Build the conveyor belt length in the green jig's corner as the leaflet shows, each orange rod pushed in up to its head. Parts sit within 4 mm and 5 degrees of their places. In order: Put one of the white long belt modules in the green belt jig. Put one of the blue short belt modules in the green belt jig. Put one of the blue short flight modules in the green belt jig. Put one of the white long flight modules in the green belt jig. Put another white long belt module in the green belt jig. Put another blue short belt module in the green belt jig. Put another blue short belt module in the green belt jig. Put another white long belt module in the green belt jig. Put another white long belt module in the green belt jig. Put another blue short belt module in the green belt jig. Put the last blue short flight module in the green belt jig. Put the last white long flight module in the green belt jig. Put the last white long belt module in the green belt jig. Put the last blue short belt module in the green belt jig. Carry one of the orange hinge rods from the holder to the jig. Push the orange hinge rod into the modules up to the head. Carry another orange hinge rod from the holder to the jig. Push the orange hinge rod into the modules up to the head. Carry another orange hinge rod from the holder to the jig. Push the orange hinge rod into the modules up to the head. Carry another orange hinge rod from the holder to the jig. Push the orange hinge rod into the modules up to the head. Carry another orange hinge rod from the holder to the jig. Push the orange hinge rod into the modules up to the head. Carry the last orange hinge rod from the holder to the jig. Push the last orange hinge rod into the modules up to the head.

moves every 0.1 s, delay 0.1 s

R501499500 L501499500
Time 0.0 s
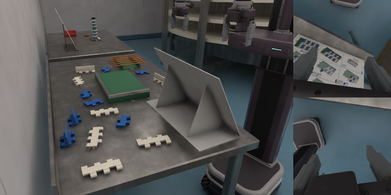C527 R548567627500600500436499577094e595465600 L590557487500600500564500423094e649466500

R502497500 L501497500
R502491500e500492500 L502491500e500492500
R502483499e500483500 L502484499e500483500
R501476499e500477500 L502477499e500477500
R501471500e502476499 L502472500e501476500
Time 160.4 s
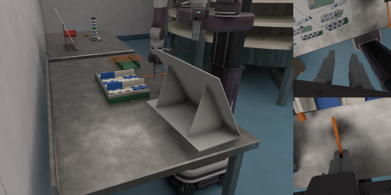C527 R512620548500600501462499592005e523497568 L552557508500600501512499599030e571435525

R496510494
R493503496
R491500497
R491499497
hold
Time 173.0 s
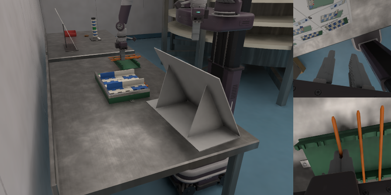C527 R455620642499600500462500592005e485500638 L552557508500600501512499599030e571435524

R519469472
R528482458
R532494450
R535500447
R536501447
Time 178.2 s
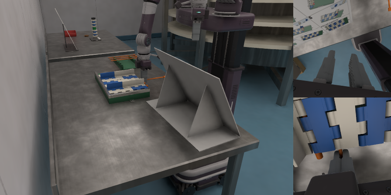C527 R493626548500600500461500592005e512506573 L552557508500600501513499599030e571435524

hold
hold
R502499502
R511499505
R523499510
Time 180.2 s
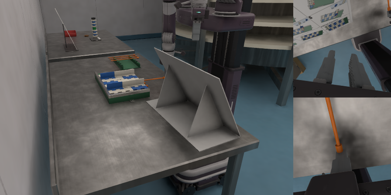C527 R527626563500600500461500592000e530499568 L552557508500600501513499599030e571435524

R486499494e488500496 Le498499498
R486499495e490500498
R487500496
R487499495
R487499495
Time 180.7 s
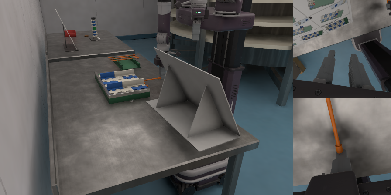C527 R520626560500600500461500592000e524499567 L552557508500600501513499599030e571435524

R487499495500500500500
R486499495
R486499495
R486499495
R487500496
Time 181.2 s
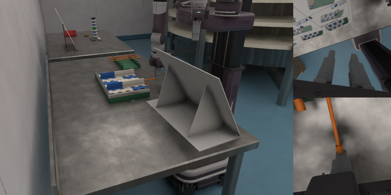C527 R512626556500600500461500592000e520500568 L552557508500600501513499599030e571435524

R487499495
R487499495
R486499495
R486499495
R486499495
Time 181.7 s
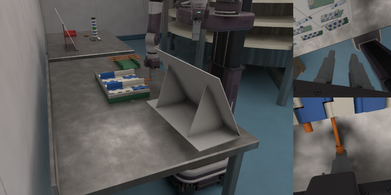C527 R505626554500600500461500592000e516501570 L552557508500600501513499599030e571435524

R487499496
R487499495
R486499494
R487500496
R488499496
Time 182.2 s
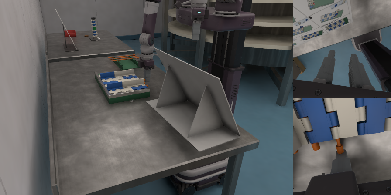C527 R497626550500600500461500592000e513503571 L552557508500600501513499599030e571435524

R490499497
R495499499
hold
hold
hold
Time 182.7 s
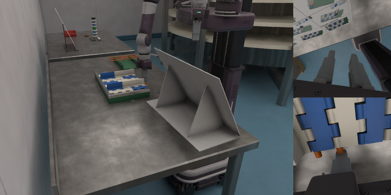C527 R494626549500600500461500592000e512505571 L552557508500600501512499599030e571435524

R504493502
R509484504
R512469508
R509459513500500500510
R497463527500500500506
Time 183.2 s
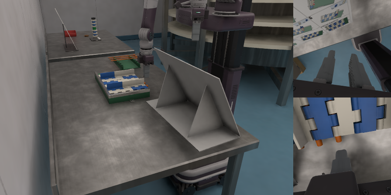C527 R497617551499600500461500592000e513497572 L552557508500600501513499599030e571435524

R485476542500500499505
R476489553
R471498557501500499504
R470502559501500500500
R470502559501500500503
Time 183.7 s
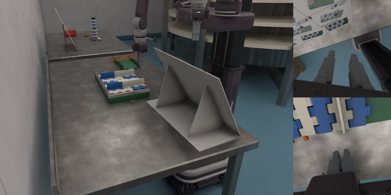C527 R487609574501600499461501592009e505485585 L552557508500600501512499599030e571435524

R470502559
R471502559
R470502559
R469502558501501501505
R470503558
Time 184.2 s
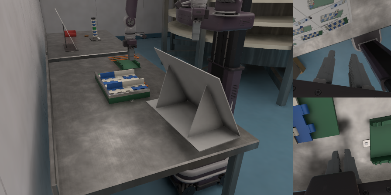C527 R471610604501600499461501592017e491486608 L552557508500600501512499599030e571435524

R470503558501500501503
R470502559
R470502559501500500503
R470502558
R471502554
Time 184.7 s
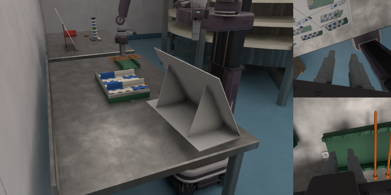C527 R455612633501600499462501592023e485490631 L552557508500600501512499599030e571435524

R478502542
R486501529
R494500515
R498499505500500501500
hold
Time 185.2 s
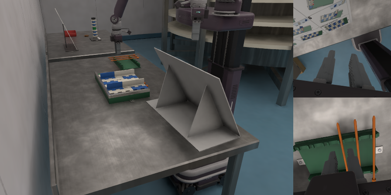C527 R446612649501600500462501592023e483496643 L552557509500600501512499599030e571435524

hold
hold
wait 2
R502498499
hold
R501499499
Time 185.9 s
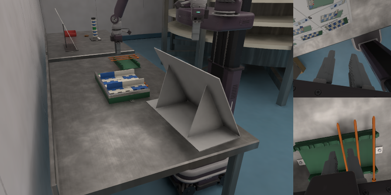C527 R446612649500600500462501592023e483496643 L552557508500600501513499599030e571435524

hold
hold
R505507502
R510517503
R512526504
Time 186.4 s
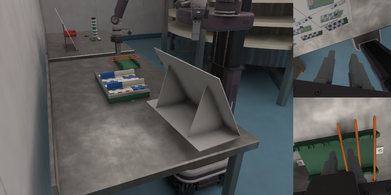C527 R447615650500600500462501592023e483497644 L552557508500600501513499599030e571435524

R510528504
R507525503
R504519501
R502509500
hold
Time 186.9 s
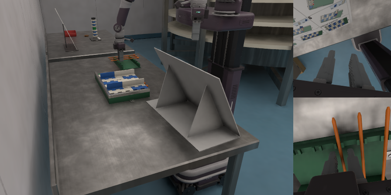C527 R451627651501600499462501592023e483508645 L552557508500600501512499599030e571435524

hold
hold
R501499500500500500477
hold
hold
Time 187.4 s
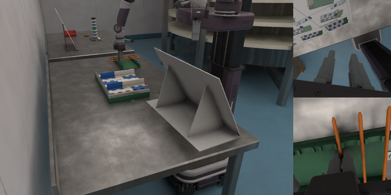C527 R451627651500600500462501592005e483508645 L552557508500600501512499599030e571435524

hold
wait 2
R501491500
R501481499
R501469499
R503461497
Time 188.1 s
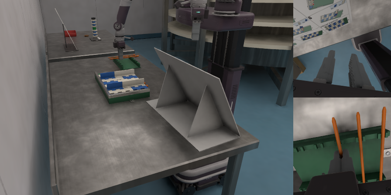C527 R450622651500600500462500592005e483505645 L552557508500600501512499599030e571435524

R511462486
R520469471
R528483458
R533494451
R535500448500500500500
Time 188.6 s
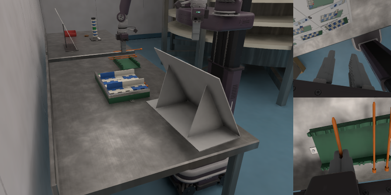C527 R457608641500600500462500592005e486487638 L552557509500600501512499599030e571435524

R536501447
R536501447
R536501447
R535500448
R536501448
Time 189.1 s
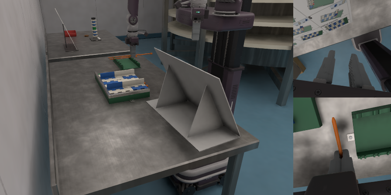C527 R477609611499600500462499592005e491484616 L552557508500600501512499599030e571435524

R535501447
R534501447e526501454
R533500448e531502457
R531500451e532502461
R523499462e526502471
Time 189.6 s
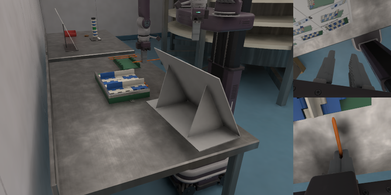C527 R495610584500600500462500592005e502483592 L552557508500600501512499599030e571435525

R514499474e519502482
R507499486500500500500e511502492
Re505501497
hold
hold
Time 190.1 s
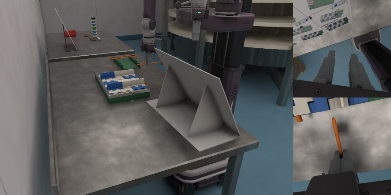C527 R500610574500600500462500592005e510484583 L552557508500600501513499599030e571436525

hold
hold
R500500502
hold
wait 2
R504508495
